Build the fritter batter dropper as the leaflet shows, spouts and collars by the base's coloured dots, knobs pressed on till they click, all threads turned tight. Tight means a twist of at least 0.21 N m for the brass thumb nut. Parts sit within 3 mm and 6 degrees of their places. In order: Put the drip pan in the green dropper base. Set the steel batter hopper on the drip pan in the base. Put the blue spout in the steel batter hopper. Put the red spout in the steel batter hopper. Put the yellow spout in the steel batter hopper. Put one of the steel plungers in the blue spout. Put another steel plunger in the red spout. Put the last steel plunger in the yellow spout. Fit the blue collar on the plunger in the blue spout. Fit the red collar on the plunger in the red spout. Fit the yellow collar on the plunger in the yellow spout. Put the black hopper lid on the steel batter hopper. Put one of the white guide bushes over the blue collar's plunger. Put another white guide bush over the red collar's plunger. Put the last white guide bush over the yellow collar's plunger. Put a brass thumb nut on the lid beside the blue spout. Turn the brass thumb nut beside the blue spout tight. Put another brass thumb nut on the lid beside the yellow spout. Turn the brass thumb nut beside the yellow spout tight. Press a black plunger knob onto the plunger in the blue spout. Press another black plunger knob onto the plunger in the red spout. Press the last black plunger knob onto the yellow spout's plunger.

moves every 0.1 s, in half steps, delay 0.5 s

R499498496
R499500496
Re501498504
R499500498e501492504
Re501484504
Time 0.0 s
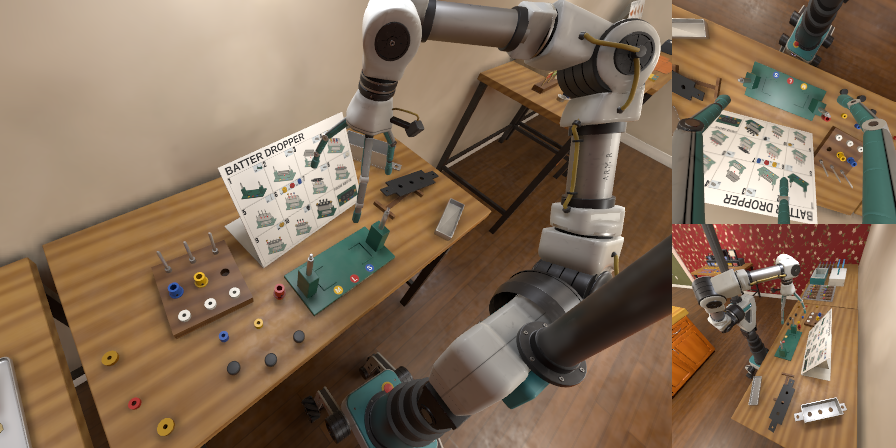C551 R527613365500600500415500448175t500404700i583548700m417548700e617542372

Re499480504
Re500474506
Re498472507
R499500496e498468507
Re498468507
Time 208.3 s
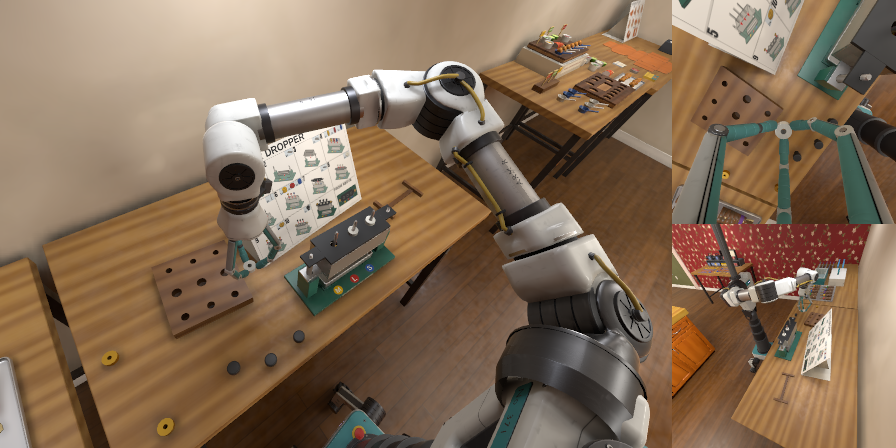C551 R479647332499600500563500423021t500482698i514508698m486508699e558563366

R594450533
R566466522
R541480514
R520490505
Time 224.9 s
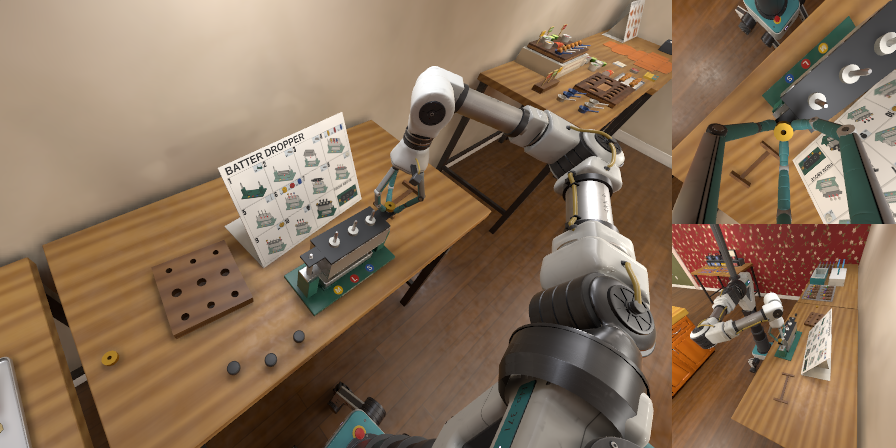C551 R558645380500600500416500554025t500480699i516509698m484509699e645586370

R499498496500640500500m515491494
R499498496500640500500t500505499i490495497m510493497
R499498496500640500500
R499498496500640500500
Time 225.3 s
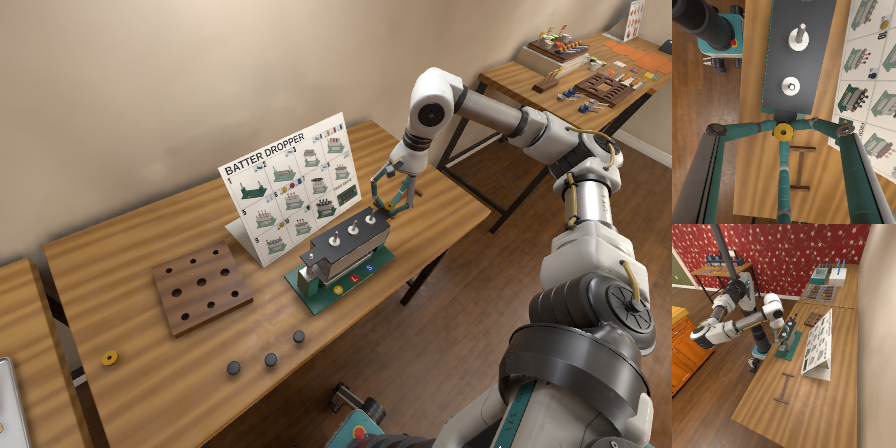C551 R558646380500600500479500598025t500480698i516509698m484510698e645587370

R499498496500640500500t500506498i489494496m511493496
R499498496500638500500t500508498i487493496m513492495
R499498496500638500500t500509497i485492495m514491494
R499498496500640500500t500505499i490495497m510493497
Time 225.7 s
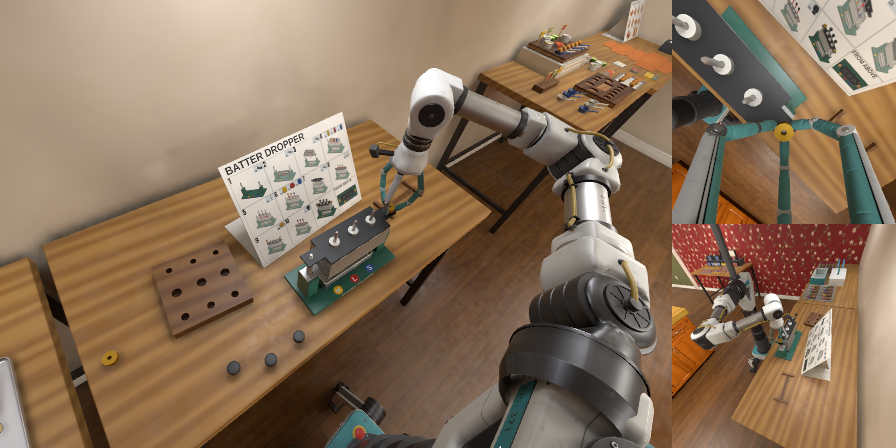C551 R558646380500600500562500579025t500481698i516509698m484510698e645587370

R499498498500640500500
R499498498500640500500
R499498498500640500500
R499498498500640500500t500506498i489495496m511492496
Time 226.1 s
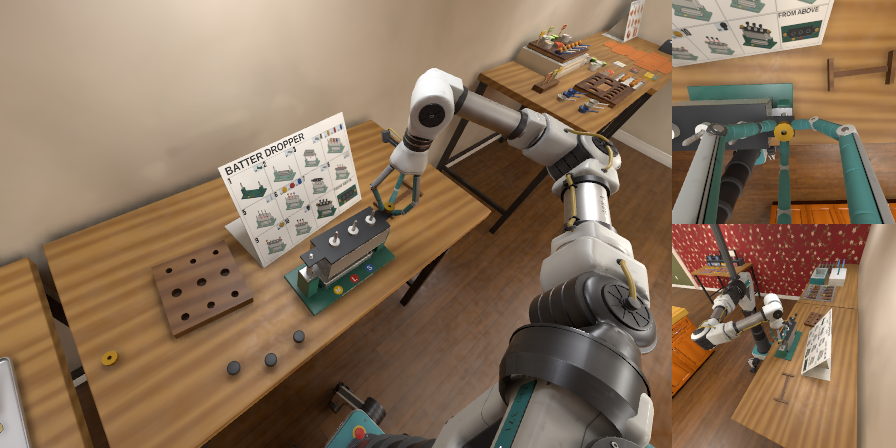C551 R558646380500600500600500503024t500481698i516509698m485510698e645588370

R499498498500640500500t500508498i487494496m512491495
R499498498500638500500t500509497i485493495m514490494
R499498498500638500500i484492495m515490494
R499498498500640500500t500509497
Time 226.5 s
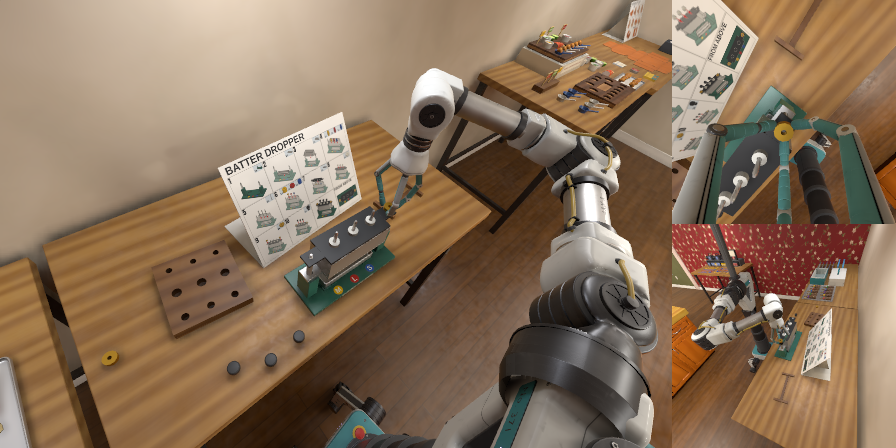C551 R558646380500600500566500425025t500481699i517509698m484510699e645589370

R499498496498640501500
R499498496498640501500i484492494
R499498498498640501500t500507498i487494495m512491495
R499498498500632500500t500505499i490496497m510493497
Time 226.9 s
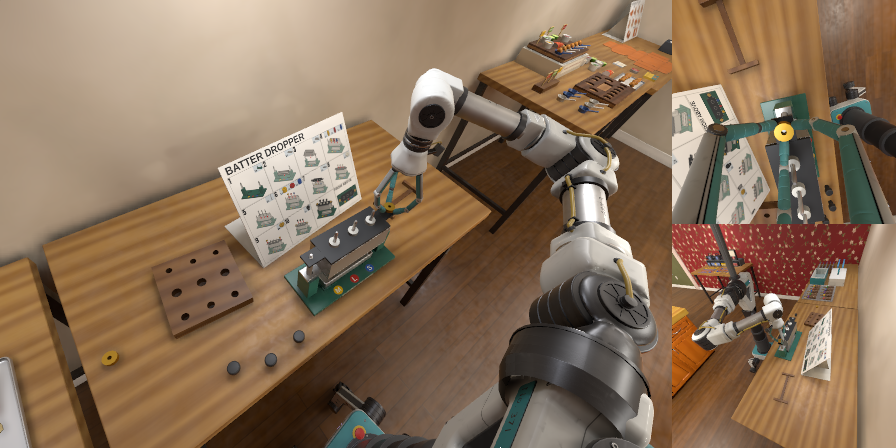C551 R558646380500600500484500401024t500481698i516510698m484510698e645589370

R499498498500590500500
R501498496500544500500
hold
hold
